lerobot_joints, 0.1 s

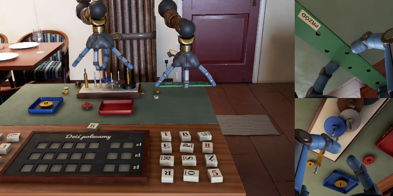R joints -14 -1 -3 104 0 -102 32, 510 -107 897, 1 0 -100, 97 -25 1, 22, tips 0 -21 163, 146 0 158, 0 21 163, -146 0 157. L joints -10 2 18 88 0 -90 -12, 543 296 804, -1 0 -100, -100 8 0, 35, tips 0 30 163, 139 0 164, 0 -25 163, -137 0 164. Torso joints 601. Base. Camera 2003 87 1337, -93 1 -37, 3 100 -3
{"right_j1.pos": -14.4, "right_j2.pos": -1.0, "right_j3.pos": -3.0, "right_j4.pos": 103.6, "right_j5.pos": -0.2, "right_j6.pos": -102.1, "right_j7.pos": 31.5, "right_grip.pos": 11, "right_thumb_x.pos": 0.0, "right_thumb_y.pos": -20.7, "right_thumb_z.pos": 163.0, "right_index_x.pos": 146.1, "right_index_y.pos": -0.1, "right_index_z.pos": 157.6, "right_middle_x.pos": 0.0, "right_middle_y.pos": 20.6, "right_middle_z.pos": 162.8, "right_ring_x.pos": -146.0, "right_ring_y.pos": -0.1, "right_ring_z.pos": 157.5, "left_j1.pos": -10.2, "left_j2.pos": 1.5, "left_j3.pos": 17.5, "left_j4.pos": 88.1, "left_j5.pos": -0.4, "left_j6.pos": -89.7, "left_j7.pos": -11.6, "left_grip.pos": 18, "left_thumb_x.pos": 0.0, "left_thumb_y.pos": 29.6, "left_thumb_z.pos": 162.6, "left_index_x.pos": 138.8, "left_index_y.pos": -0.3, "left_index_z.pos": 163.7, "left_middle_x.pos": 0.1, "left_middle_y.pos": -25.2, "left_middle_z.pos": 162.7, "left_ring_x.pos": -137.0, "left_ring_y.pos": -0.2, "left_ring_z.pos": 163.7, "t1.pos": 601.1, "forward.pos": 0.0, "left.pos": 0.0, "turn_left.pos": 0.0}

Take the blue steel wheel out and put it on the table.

{"right_j1.pos": -15.3, "right_j2.pos": -3.9, "right_j3.pos": -4.3, "right_j4.pos": 105.3, "right_j5.pos": -0.1, "right_j6.pos": -101.4, "right_j7.pos": 41.8, "right_grip.pos": 11, "right_thumb_x.pos": 0.0, "right_thumb_y.pos": -20.9, "right_thumb_z.pos": 163.1, "right_index_x.pos": 146.0, "right_index_y.pos": -0.2, "right_index_z.pos": 157.8, "right_middle_x.pos": 0.0, "right_middle_y.pos": 20.8, "right_middle_z.pos": 162.8, "right_ring_x.pos": -147.2, "right_ring_y.pos": -0.1, "right_ring_z.pos": 157.0, "left_j1.pos": -10.2, "left_j2.pos": 1.5, "left_j3.pos": 17.5, "left_j4.pos": 88.2, "left_j5.pos": -0.4, "left_j6.pos": -89.8, "left_j7.pos": -11.6, "left_grip.pos": 10, "left_thumb_x.pos": 0.0, "left_thumb_y.pos": 13.6, "left_thumb_z.pos": 152.0, "left_index_x.pos": 130.8, "left_index_y.pos": -0.3, "left_index_z.pos": 169.6, "left_middle_x.pos": 0.9, "left_middle_y.pos": -0.3, "left_middle_z.pos": 143.8, "left_ring_x.pos": -129.8, "left_ring_y.pos": 0.0, "left_ring_z.pos": 168.8, "t1.pos": 601.1, "forward.pos": 0.1, "left.pos": 0.1, "turn_left.pos": 0.0}
